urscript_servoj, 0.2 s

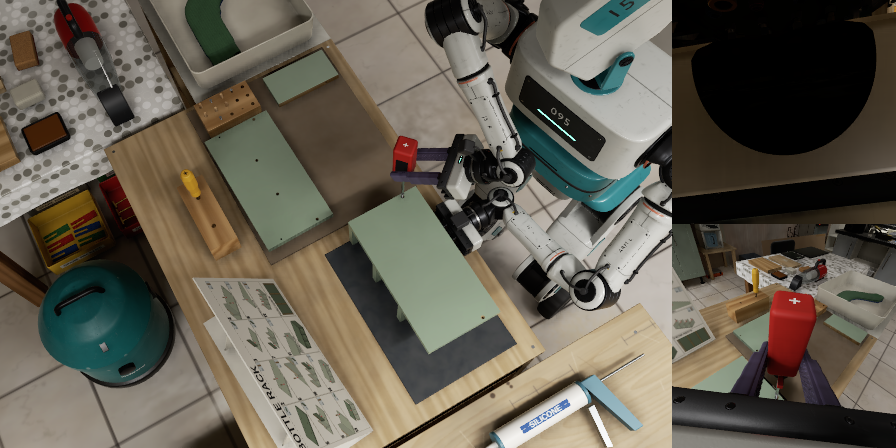R joints 138 -2 -123 113 104 -102 -25, 412 -171 262, 41 -75 -51, -89 -46 -2, 42. L joints 45 10 -105 98 -48 -87 102, 484 -67 59, 98 -21 0, 21 98 0, 16. Torso joints 330. Base. Camera 937 314 1628, -22 -32 -92, -75 66 -5
servoj([2.4057, -0.0396, -2.1424, 1.9651, 1.8124, -1.7774, -0.4424]) # right
rq_move(172) # right
servoj([0.7907, 0.1749, -1.8281, 1.7093, -0.8458, -1.5190, 1.7739]) # left
rq_move(224) # left
set_torso([0.330])
set_base([0.000, 0.000, 0.0000])

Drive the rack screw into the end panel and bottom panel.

servoj([2.3865, -0.0355, -2.1558, 1.9690, 1.8077, -1.7503, -0.4354]) # right
rq_move(191) # right
servoj([0.7923, 0.1751, -1.8259, 1.7148, -0.8451, -1.5218, 1.7689]) # left
rq_move(255) # left
set_torso([0.329])
set_base([0.000, 0.000, 0.0001])
